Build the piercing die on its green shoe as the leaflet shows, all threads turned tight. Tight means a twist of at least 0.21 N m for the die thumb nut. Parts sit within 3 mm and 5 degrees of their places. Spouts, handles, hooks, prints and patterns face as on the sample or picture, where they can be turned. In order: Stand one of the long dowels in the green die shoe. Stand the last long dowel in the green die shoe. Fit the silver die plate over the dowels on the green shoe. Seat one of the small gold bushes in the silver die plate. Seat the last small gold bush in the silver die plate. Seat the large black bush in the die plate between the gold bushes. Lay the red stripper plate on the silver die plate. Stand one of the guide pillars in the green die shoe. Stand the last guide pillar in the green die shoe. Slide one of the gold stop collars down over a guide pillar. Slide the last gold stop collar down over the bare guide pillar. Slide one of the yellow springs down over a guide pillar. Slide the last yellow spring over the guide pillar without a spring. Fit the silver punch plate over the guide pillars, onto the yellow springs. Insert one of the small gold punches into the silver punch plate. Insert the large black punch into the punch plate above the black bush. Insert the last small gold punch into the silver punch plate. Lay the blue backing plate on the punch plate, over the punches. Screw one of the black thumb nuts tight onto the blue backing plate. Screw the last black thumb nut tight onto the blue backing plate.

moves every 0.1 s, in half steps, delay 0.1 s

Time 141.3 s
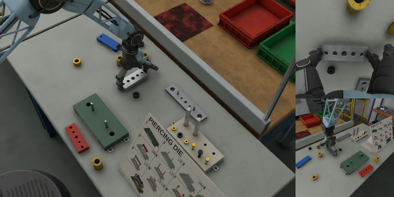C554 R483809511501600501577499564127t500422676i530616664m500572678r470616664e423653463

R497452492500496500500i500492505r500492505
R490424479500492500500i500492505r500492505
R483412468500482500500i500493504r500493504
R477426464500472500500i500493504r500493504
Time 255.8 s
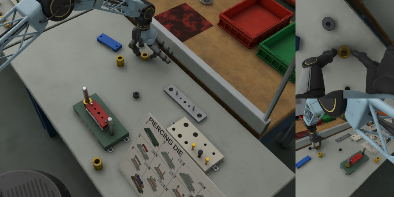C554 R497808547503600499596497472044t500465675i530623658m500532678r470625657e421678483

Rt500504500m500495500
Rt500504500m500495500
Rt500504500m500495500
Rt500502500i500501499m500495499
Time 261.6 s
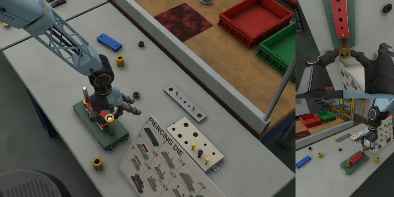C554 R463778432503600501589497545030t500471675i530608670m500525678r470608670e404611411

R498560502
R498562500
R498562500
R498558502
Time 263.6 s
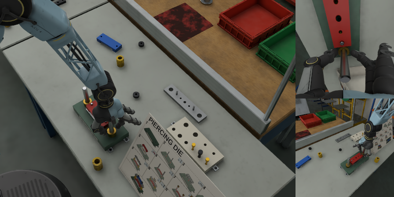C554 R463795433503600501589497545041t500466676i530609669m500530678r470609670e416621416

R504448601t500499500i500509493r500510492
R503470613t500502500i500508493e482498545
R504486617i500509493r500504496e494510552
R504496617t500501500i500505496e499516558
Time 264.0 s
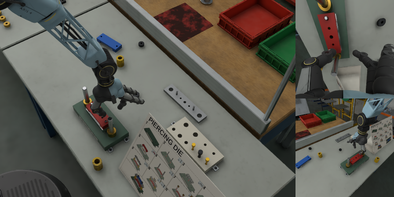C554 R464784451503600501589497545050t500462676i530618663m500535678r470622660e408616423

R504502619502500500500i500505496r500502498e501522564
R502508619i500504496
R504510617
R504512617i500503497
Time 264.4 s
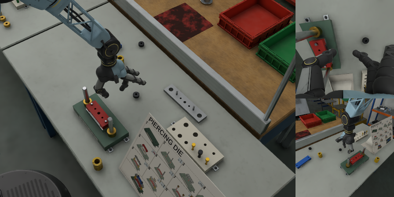C554 R465784474503600501589497545049t500463676i530622659m500535678r470624657e409621436

R504514617502498500500i500503497
R502516617
R502516617
R502516617i500503497
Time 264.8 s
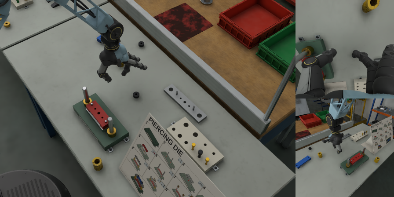C554 R466787498502600502589497546049t500463676i530621661m500535678r470625657e410628449

R504518617
R505518613i500503497
R503520603i500503497
R503518587i500503497
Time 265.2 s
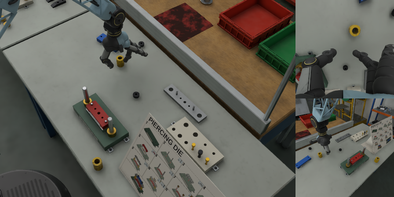C554 R466791521502600501589497546049t500463676i530619662m500535678r470625657e410638463

R503516562i500503497
R503512540i500503497
R500510520
R499506508
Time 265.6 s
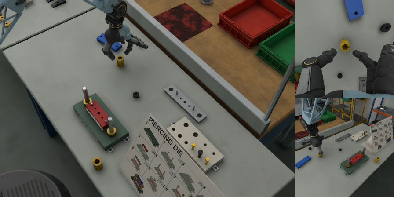C554 R467794535502600502589497546049t500463676i530617664m500535678r470625657e411645471

hold
Ri500506495
hold
hold
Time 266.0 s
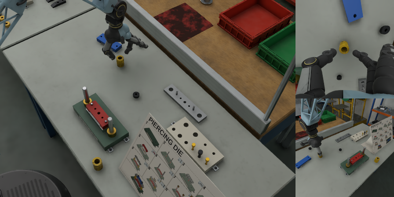C554 R467795536503600502589497546049t500463676i530616664m500535678r470625657e411646471

Ri500505496
Ri500505496
Ri500505496
Ri500504496
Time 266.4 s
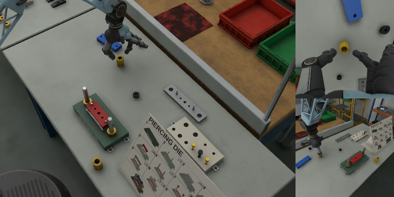C554 R467795536503600502589497546049t500463676i530621661m500535678r470625657e411646471

hold
R500504500498500500500
R500514502
R500526502496498498500
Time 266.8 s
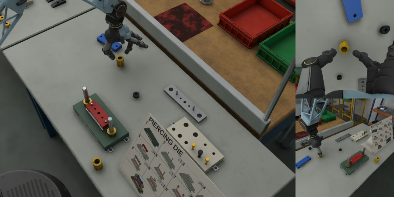C554 R467795536503600502589497546049t500463676i530624657m500535678r470625657e411646472

R500532502
R500530502
R500522502
R500518500t500503500m500497500
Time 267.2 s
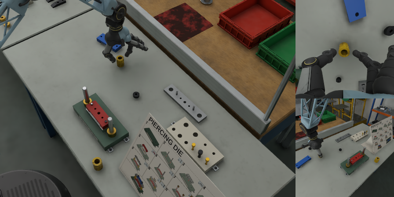C554 R467801536504600500588497547049t500463676i530624657m500535678r470625657e411650475

R498512500t500505500m500495500
R498508500m500495500
Rt500505500m500495500
Rt500505500m500495500
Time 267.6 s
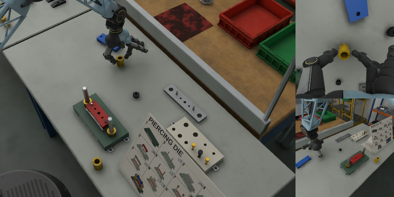C554 R467803537504600500588497547042t500466676i530624657m500531678r470625657e412652475

Rt500505500m500495500
Rt500501500m500495500
Rm500499500
Rt500507498i500497503m500489497r500497503
Rt500515495i500493506m500479492r500493506
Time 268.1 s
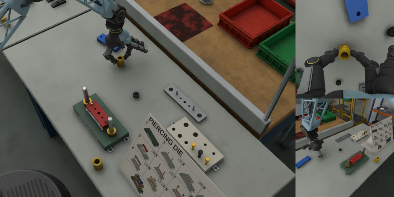C554 R467803537504600500588497547034t500469676i530624657m500526678r470625657e412652475

Rt500520493i500493506m500472488r500493506
R500496500i500492506r500492506
R500480500t500519494i500492506m500472489r500492506
R500460498i500492506r500492506
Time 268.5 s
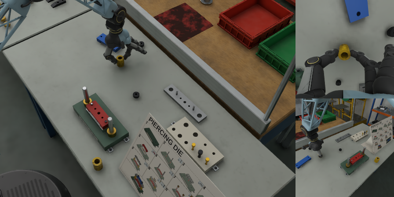C554 R467804537504600500588497547030t500471675i530617663m500524677r470617663e412652476

R499432492i500492505r500492505
R493410483i500492505r500492505
R486396471i500492505r500492505
R478396456i500492505r500492505
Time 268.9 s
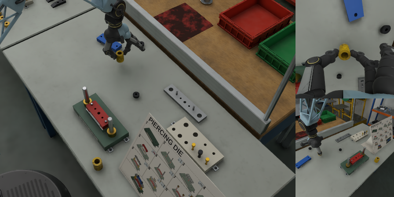C554 R466792535504600500588496547030t500472675i530607670m500524678r470607670e409644471

R471406439
R466418425500502502500
R459436410
R456450402
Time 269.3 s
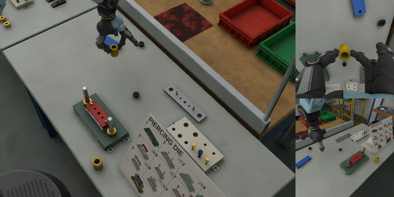C554 R461773524504600501588496547030t500472675i530600675m500524678r470600675e400627460

R452466398
R453476396
R451484394
R451486394500502502500
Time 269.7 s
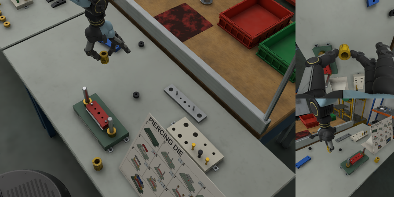C554 R452766505504600501589496546030t500472675i530599675m500524678r470599675e392614446

R451488394
R453490396
R456494406
R462496421
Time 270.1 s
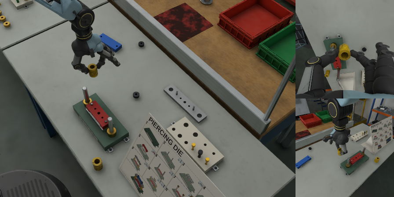C554 R442764483504600502589496545030t500472675i530599675m500524678r470599675e384606434

R475500442
R483504460
R492506479500500500500
R495504492
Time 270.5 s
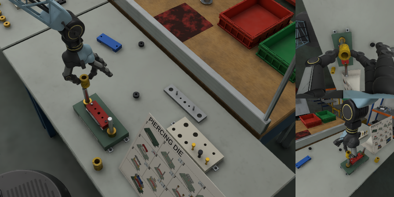C554 R436764471503600502589496545030t500472675i530599675m500524678r470599675e379602427

R498502498
hold
hold
hold
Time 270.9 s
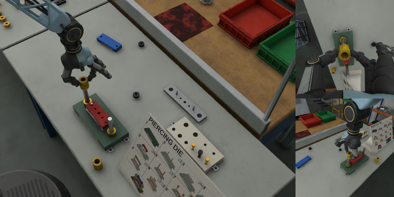C554 R435764470504600502589496545030t500472675i530599675m500524678r470599675e379602427

hold
R496502500
R494506499500500498500
R494508499
R498508500
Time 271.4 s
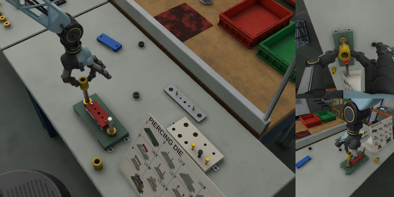C554 R435765470504600502589496545030t500472675i530599675m500524678r470599675e379602427

R500508500
R500508500
R500508500
R500508500
